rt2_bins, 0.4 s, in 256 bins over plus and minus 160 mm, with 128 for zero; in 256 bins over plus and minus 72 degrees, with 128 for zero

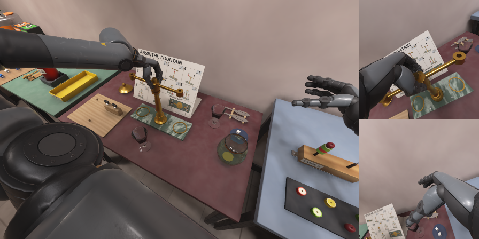R 578 -96 390, 22 91 -34, 97 -21 7, 96, tips 17 -13 122, 29 106 124, 6 107 125, -18 107 121. L 497 406 275, -1 -18 -98, -100 -7 2, 32, tips 17 -22 124, 26 -70 125, 6 -71 124, -14 -43 56. Camera 115 41 661, 53 33 -78, 53 -85 0

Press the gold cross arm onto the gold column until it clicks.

0 128 128 128 128 128 128 0 128 128 128 128 128 128 128 128 128 128 128 128 127 127 115 128 128 128 209 128 128 128 128 128 128 128 128 128 128 128 128
